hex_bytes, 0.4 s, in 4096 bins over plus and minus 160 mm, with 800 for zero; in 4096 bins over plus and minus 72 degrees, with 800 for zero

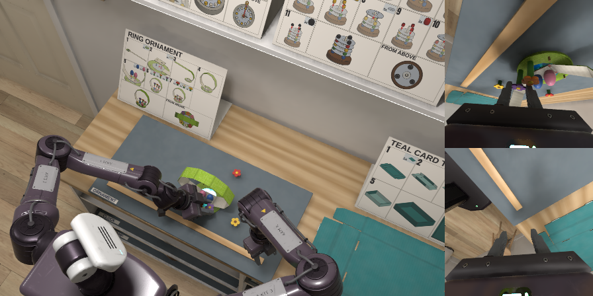R 121 1471 432, 14 97 -22, 84 0 54, 50. L -61 1535 620, 61 78 13, -21 0 98, 29. Base. Camera 2398, -1 87 48, 100 1 0

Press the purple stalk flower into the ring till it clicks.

8008008008008008008A980480980380080080099E800800800
